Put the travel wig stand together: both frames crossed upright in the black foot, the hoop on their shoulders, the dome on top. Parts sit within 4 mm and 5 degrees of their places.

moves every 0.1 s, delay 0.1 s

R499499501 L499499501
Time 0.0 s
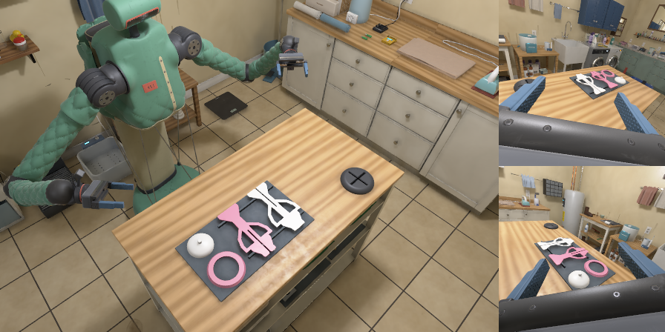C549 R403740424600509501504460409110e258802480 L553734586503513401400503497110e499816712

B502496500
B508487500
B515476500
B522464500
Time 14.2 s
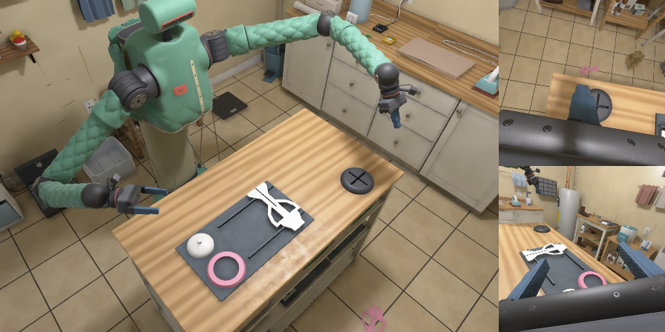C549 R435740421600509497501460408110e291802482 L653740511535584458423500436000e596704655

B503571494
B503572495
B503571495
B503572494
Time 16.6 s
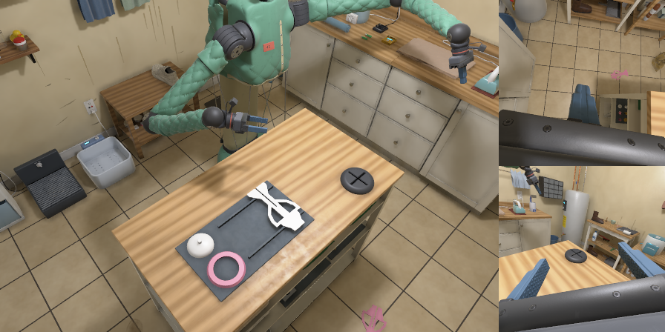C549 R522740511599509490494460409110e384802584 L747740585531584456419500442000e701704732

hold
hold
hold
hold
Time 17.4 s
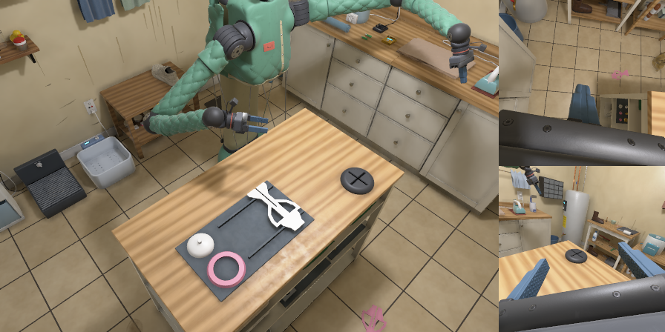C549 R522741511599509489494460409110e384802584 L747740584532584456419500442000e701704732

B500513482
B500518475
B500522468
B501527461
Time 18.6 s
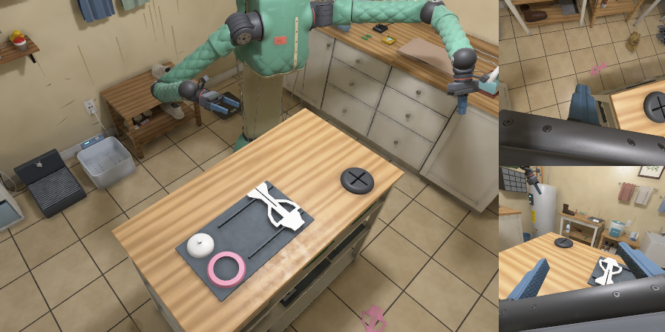C549 R482740542587509452459460418110e384802668 L718740522512584447402500478000e734704672

B504557418
B504557418
B504561413
B504561414
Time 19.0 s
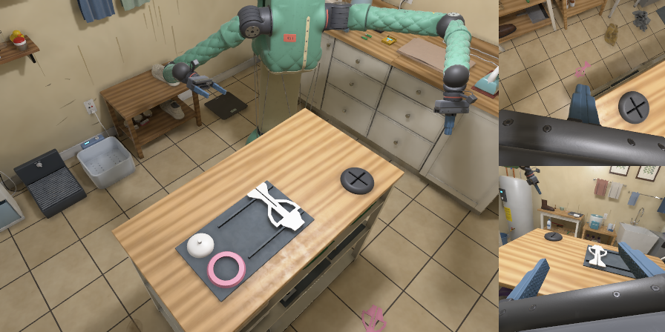C549 R466741564575509435443460429110e395802703 L692740495500584446400500499000e740704642

B504561413
B504561413
B504560414
B504559414
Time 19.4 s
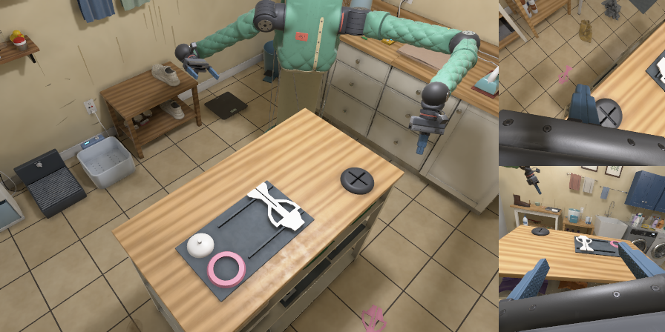C549 R455740595556509418426460446110e421802747 L656740471487584447403500524000e739704601

B504559416
B504558418
B503555421
B503554423
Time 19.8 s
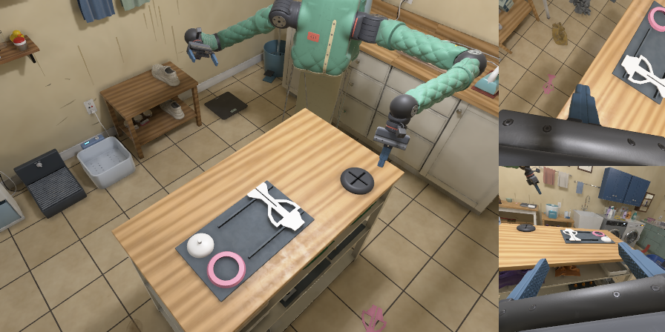C549 R451741630531509405414460468110e465802790 L610740455473584453413500550000e723704553

B503550430
B503548430
B502544436
B502540443
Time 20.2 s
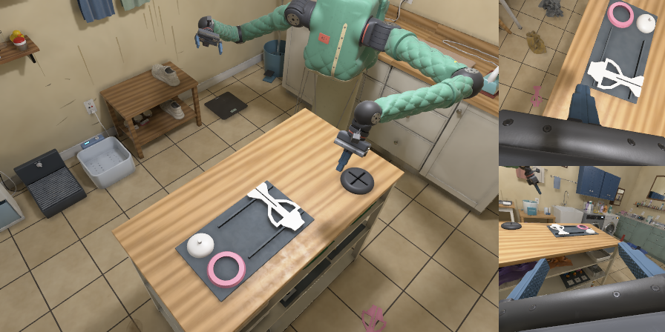C549 R454740653513509401410460484110e492802805 L579740452465584459424500565000e711704532

B502537447
B501532454
B500529459
B500525465
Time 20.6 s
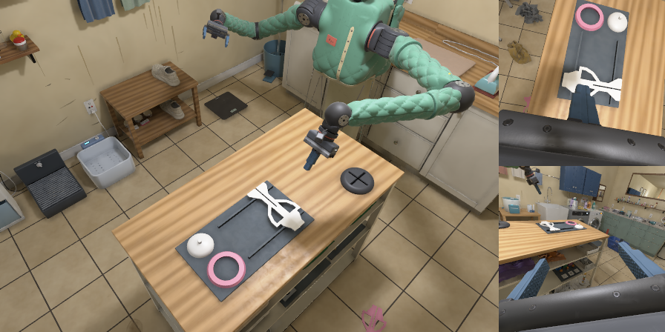C549 R460740672498509400408460499110e521802816 L552740454459584465435500576000e695704512

B501520472
B501514479
B500509486
B500505493
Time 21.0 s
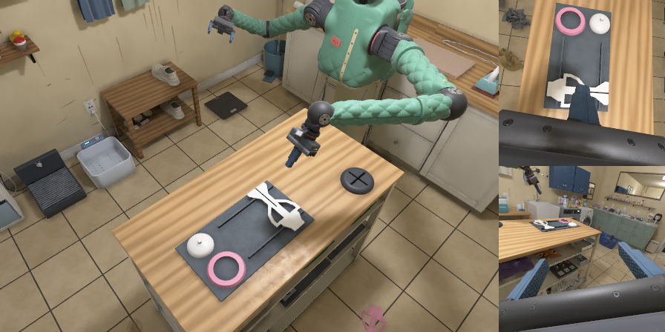C549 R465740682489509401409460506110e537802821 L537740457456584469442500581000e685704503

B500503498
B500505500
B500510500
B500516500
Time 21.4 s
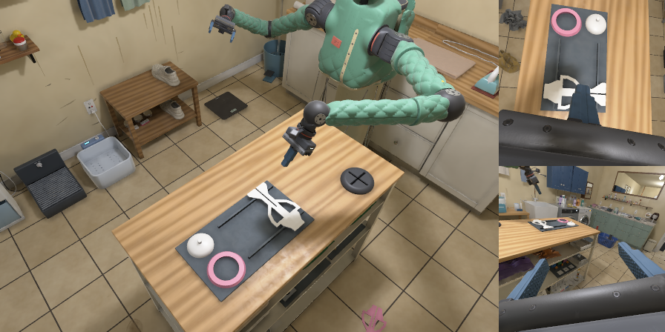C549 R465741684488509401409460508110e541802821 L535740458455584469443500582000e684704501

B500522500
B500527500
B500531500
B500536499
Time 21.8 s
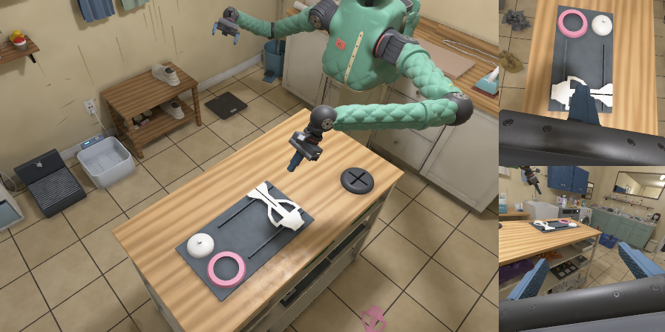C549 R471740677488509401409460508110e546802814 L541740451455584469443500582000e689704494

B500541499
B500545499
B501548499
B501554499
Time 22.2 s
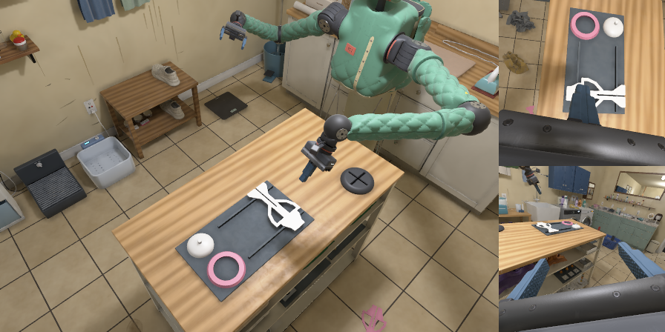C549 R482741665488509401409460508110e558802802 L551740439455584469443500582000e700704482

B500556499
B500559498
B500563498
B500565499
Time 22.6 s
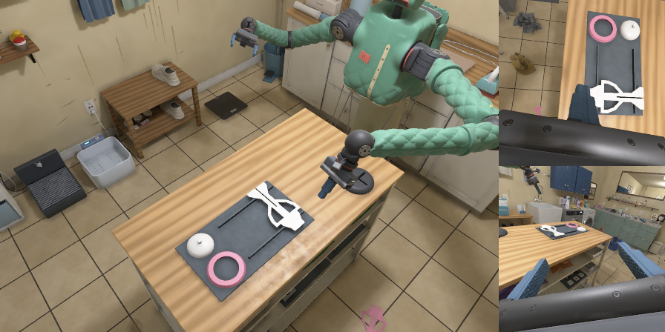C549 R500740646487509401409460508110e578802780 L567740419455584470444500583000e718704458

B501569499
B501568498
B500571498
B500571498
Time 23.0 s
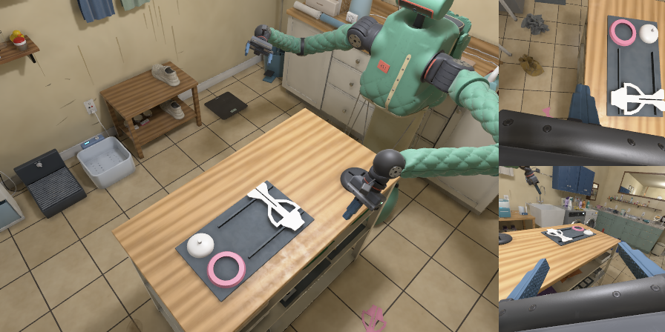C549 R516740627487509401409460509110e592802763 L582740400455584470444500583000e731704442

B500572498
B500571499
B501572499
B501570498
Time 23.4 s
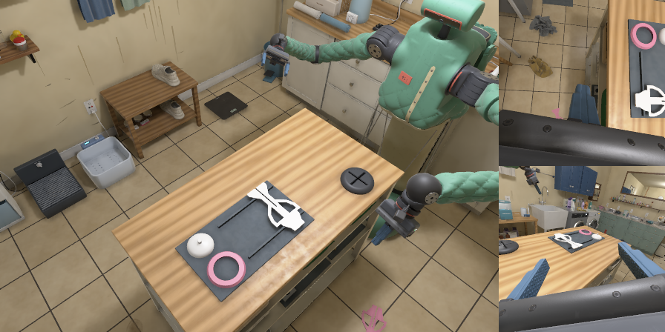C549 R535741605486509401409460509110e613802741 L601740378455584470445500583000e750704418

B500569498
B500568499
B500567499
B501565498
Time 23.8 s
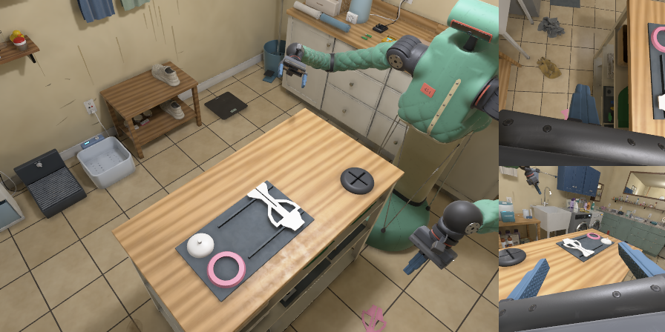C549 R554741583486509401409460510110e632802718 L618740355455584470445500583000e768704396

B501563498
B500558499
B500556499
B500551498
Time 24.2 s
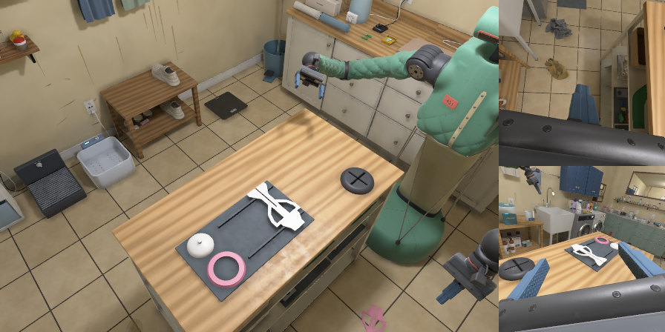C549 R571741563485509401409460510110e649802698 L634740335455584471445500584000e784704375

B500548499
B500544499
B500540499
B500535499
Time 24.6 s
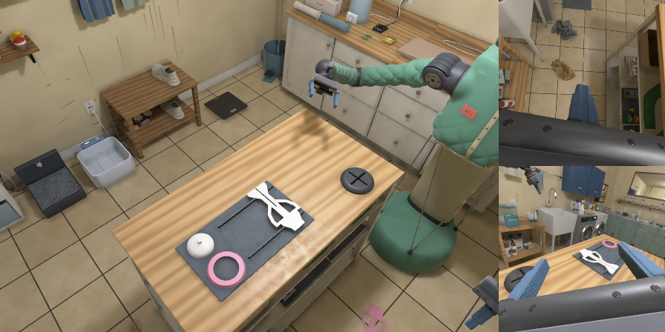C549 R585740546485509402409460511110e666802680 L648740318454584471446500584000e798704356

B501529499
B501525499
B500520500
B500515500
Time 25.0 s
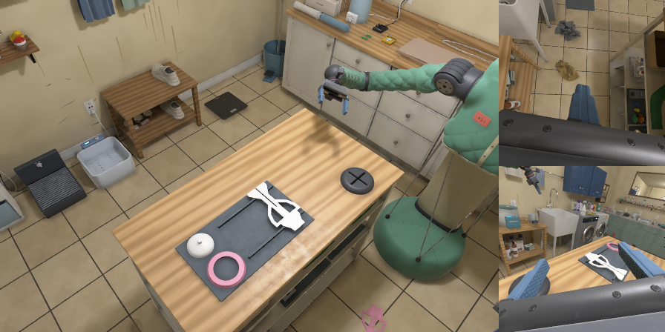C549 R592740538484509402409460511110e671802673 L654740310454584471446500584000e804704349

B500510500
hold
hold
hold
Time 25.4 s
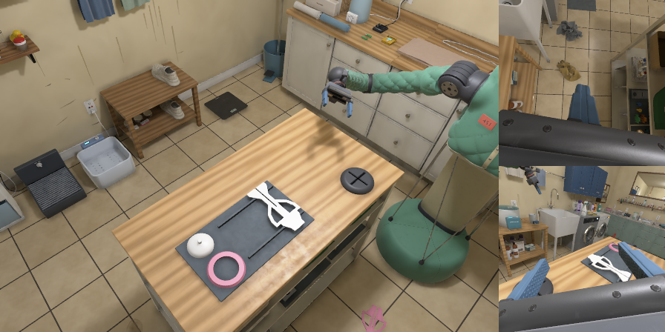C549 R595740534485509402409460511110e674802669 L657740306454584471446500584000e807704345

hold
hold
hold
L502512509499504499540
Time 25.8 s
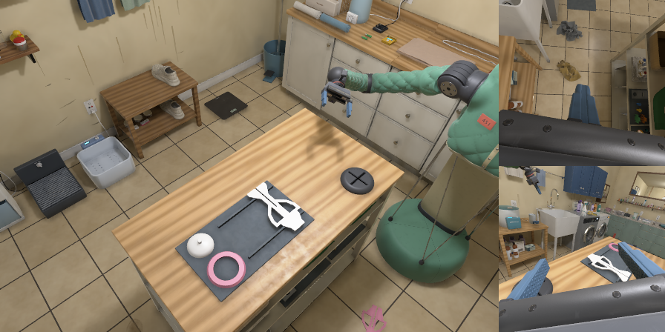C549 R595741535485509402409460511110e674802669 L657740307454584471446500584000e807704345

L502526520497508497540
L502538528495510495540
L502543531495511495540
L501546533495512494540e494513498
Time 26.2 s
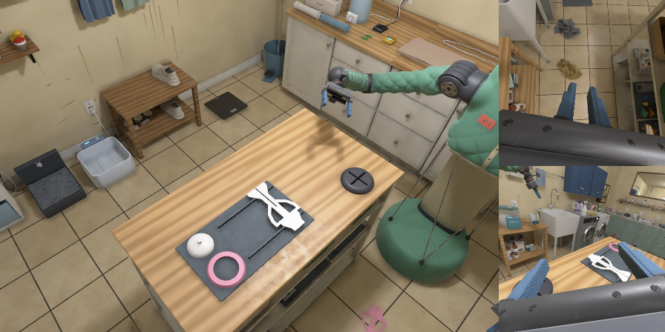C549 R595741535485509402409460511110e674802669 L657752316455585471456507590041e808709344

L502546533495513494530e493510499
L502544532495513495500e493510499
L504546532495513494500
L504545532495513494500
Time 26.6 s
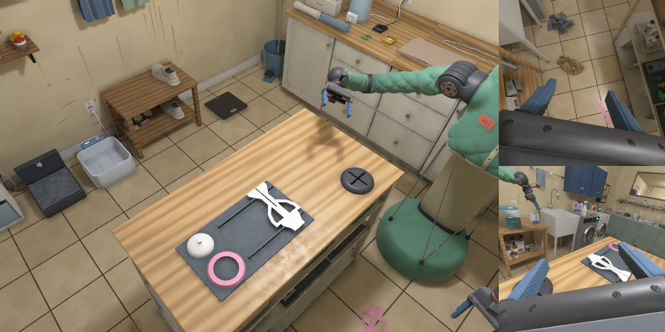C549 R595741535485509402409460511110e674803669 L657770327457586473472516595078e808712344

L504547532495513494500
L504547531495513494500e487514499
L504548531495513494500e486514499
L504546530495513495500e484513500
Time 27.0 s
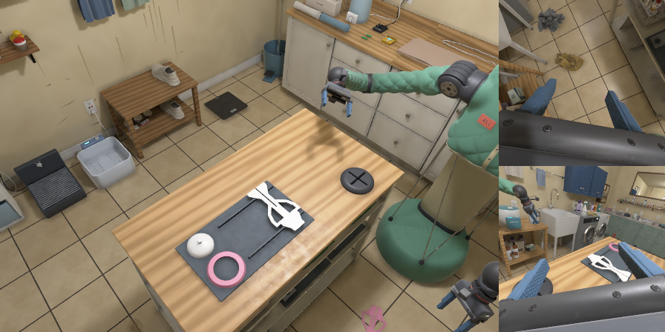C549 R595741535485509402409460511110e674802669 L659792342460588474495526596078e804719344

Re496498500 L505547531495513494500
L506548531495514494500
L505544529495513495500
L507550529496513494500
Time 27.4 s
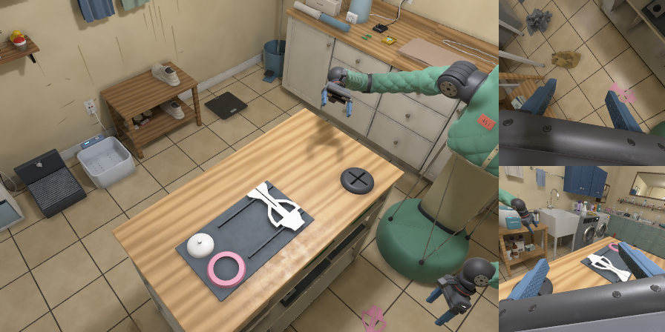C549 R595740535485509402409460511110e674802670 L660810354462589474513533594078e799721344

L506547529495513494500
L507546528495513494500
L507547528495513494500e477520503
L507548528495513494500e474518504
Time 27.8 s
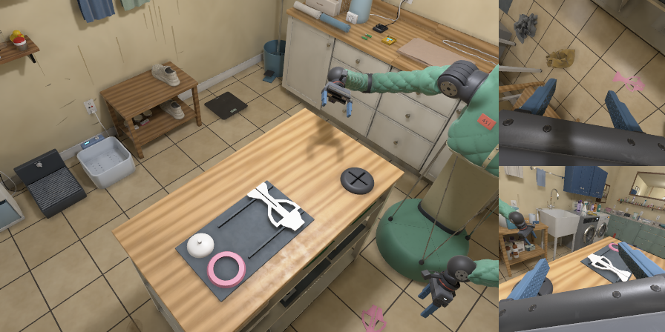C549 R595741535485509402409460511110e674802670 L662831366465590475534537586078e792730344

L507547528494513495500e473519505
L508548528494514494500e473522506
L509549528495514494500e473523507
L509548526495513494500e473523508
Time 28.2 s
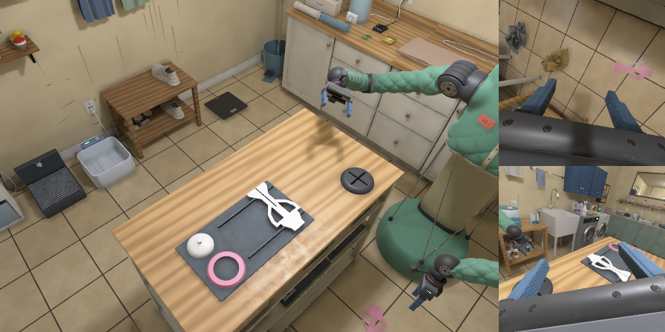C549 R595741535485509402409460511110e674802670 L665852378468591474553540574078e782738346

L509549526494513494500e471526510
L509548526494514494500e471526511
L510549527495514494500e472526512
L510548525495513494500e471527514
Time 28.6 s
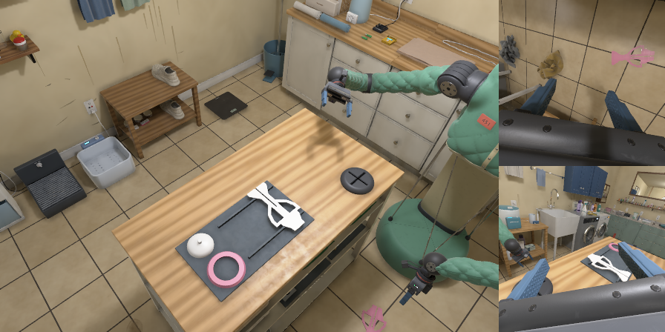C549 R595741535485509402409460511110e674802670 L669873389471591472570540559078e772748350

L510548524495513494500e471529516
L510548524495514494500e480536516
L511549525494514494500e487543517
L512549524494513495500
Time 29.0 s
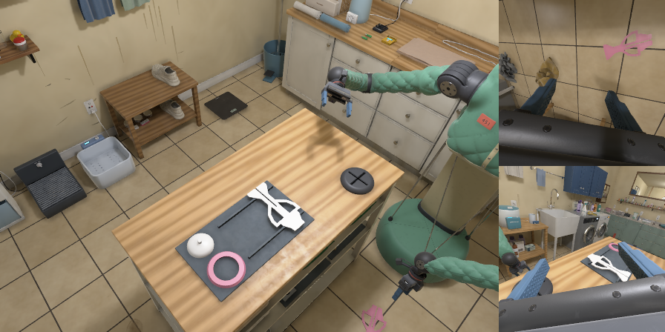C549 R595741535485509402409460511110e674802670 L673894399473592471584537540078e762761356

L511548523494514495500
L511550523494514494500
L512548522495513494500e487541524
L513549522495514494500e491543525
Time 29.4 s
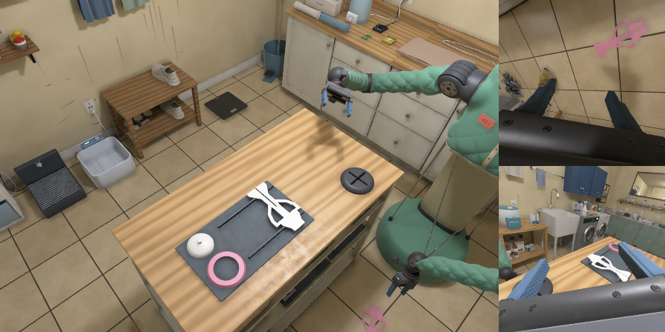C549 R595741535485509402409460511110e674802670 L678918410475591467594531516078e754781367

L514549521495514494500
L513549523494514494500
L513550521494514494500
L513549520494514494500e495541532
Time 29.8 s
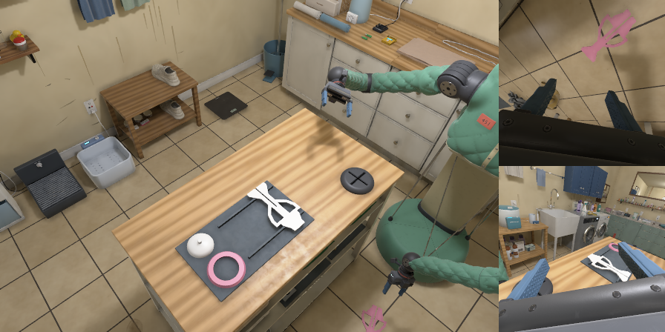C549 R595741535485509402409460511110e674802670 L683940420477591465597523494078e749796378

L514549520494514494500e499542533
L516549520495514494500e493538536
L515549520494514494500
L515549519494513494500
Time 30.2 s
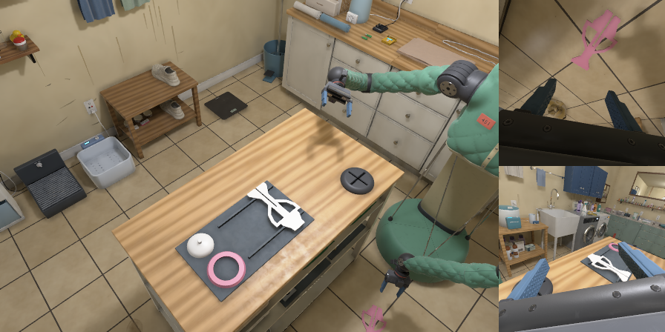C549 R595740535485509402409460511110e674802670 L688959427477590463596514475078e748808389

L515550520495514494500
L513541515495512495500e505534537
L511534513496510496500e510531532
L509520507498506498500e507519520
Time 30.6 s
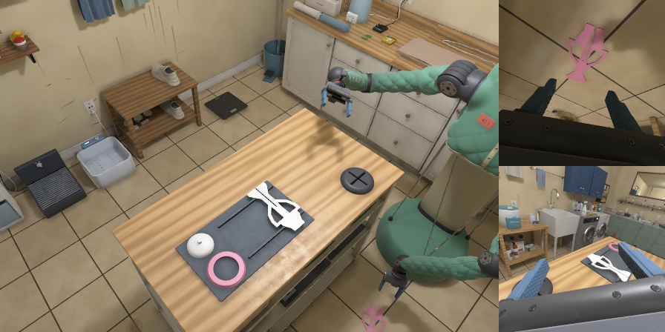C549 R595741535485509402409460511110e674802670 L695981435477588459589502455078e748826408

L502505502e501506508
L500499500500500500500e499502502
hold
hold
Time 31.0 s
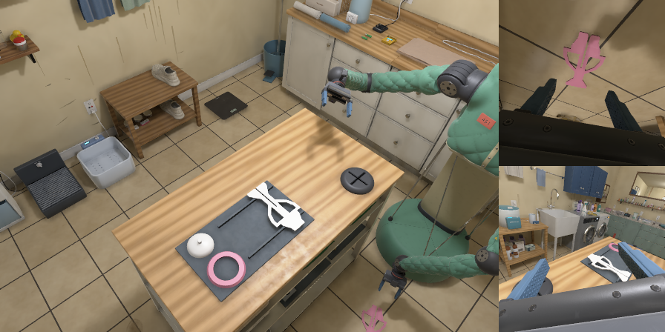C549 R595741535485509402409460511110e674802670 L696985436477588459588500452078e749827410

hold
hold
L500499499
L500499498
hold
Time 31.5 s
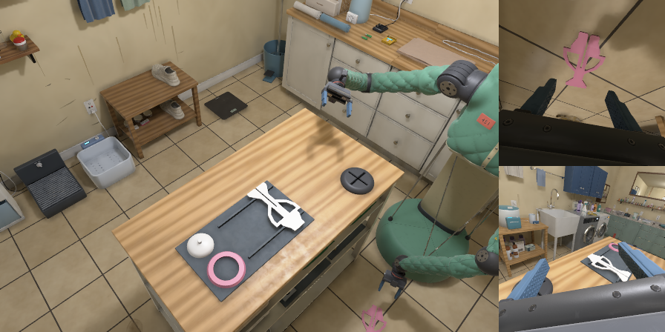C549 R595741535485509402409460511110e674802670 L696985436477588459588500452078e749827410

hold
hold
R502500500 L500500500
R502505500e498507499 L500505500e499508502
R502512500e497514499 L501513500e499515502
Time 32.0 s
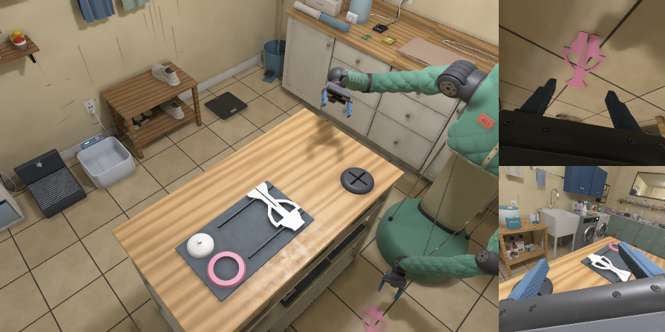C549 R595741535485509402409460511110e674802670 L696985436477588459588500452078e749827410

R501520500e498521499 L501520500e499522503
R501525500e500524498 L500525500e500526506
R502524500e500524498 L500524501e500525506
R502521500e499523498 L501522501e500524505
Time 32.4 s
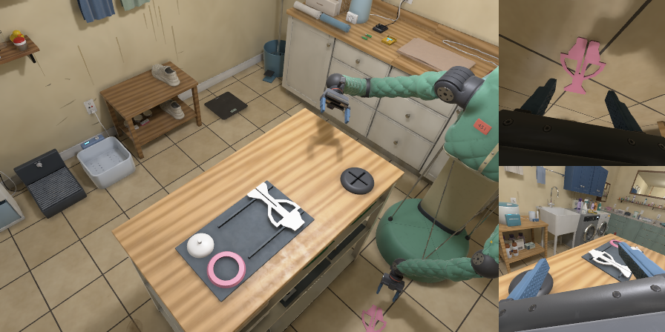C549 R595751535485509402409460511110e674810669 L696995436477588459588500452078e749835411

R502519500e498521499 L501520500e499522503
R502519500e498520499 L501520500e499522502
R502518500e497520499 L500518500e499521501
R501518500e497520499 L500518500e499521501
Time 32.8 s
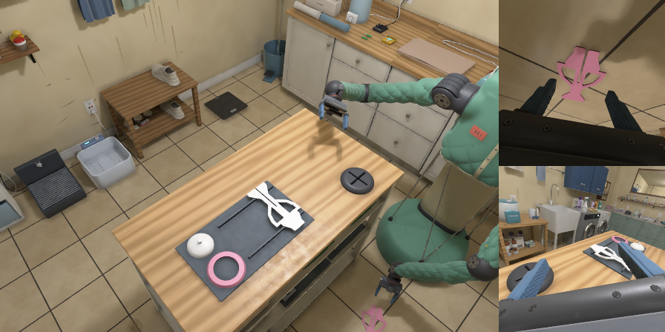C549 R595760535485509402409460511110e675819669 L696999436477588459588500452078e749845411

R501519500e497520499 L500519500e499522502
R502520500e498521499 L500520500e500523502
R502516500e496519499 L500517500e499520499
R502510500e494515500 L501511500e499516497
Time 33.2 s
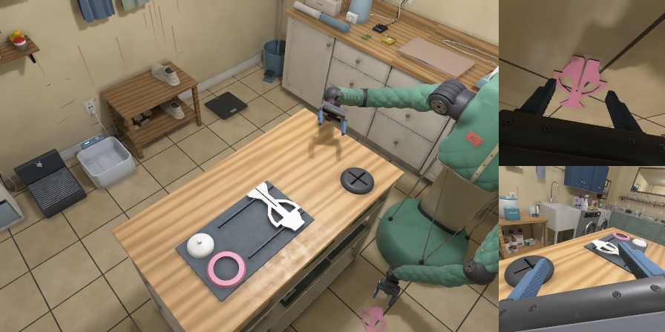C549 R595770535485509402409460511110e675830669 L696999436477588459588500452078e749856411

L500503500
hold
hold
hold
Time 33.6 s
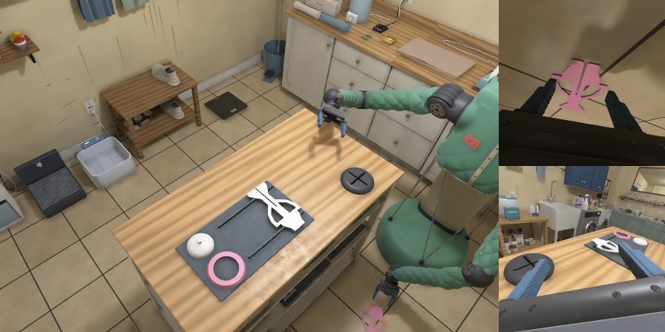C549 R595770535485509402409460511110e674832670 L696999436477588459588500452078e749857410

hold
L499510497
L498521494
L499526494
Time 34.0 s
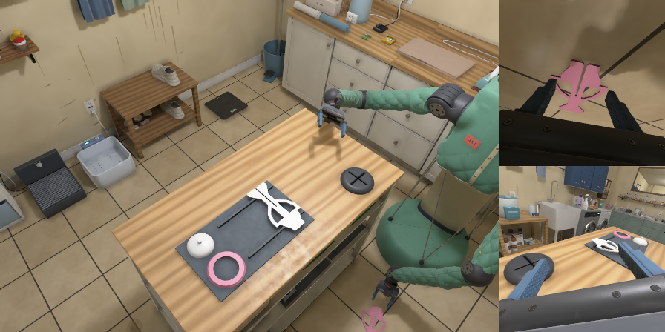C549 R595771535485509402409460511110e674832670 L695999435477588459588500452078e749858411

L499525494
L498524494
L497521495500500500500
L499514497
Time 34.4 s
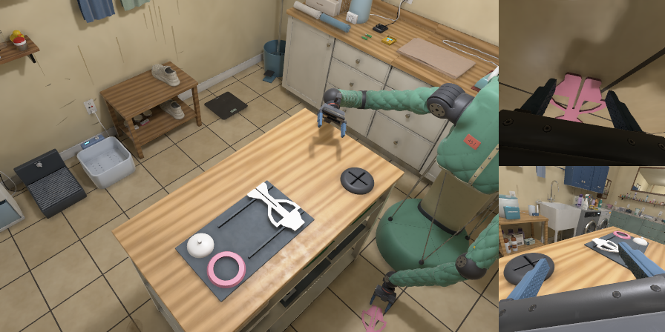C549 R595770535485509402409460511110e674832670 L695999432477588459588500452078e750865422

L499506500
hold
L500500500
hold
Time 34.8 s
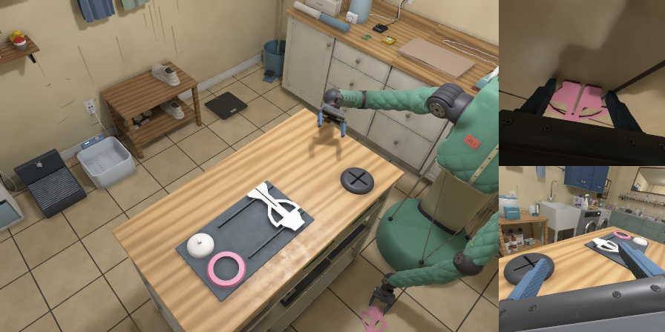C549 R595771535485509402409460511110e674831670 L694999432477588459588500452078e751868428

hold
L500500500500500500460
L500500500500500500460
L500500500500500500460
L501500499500500500460
L500500499500500500490
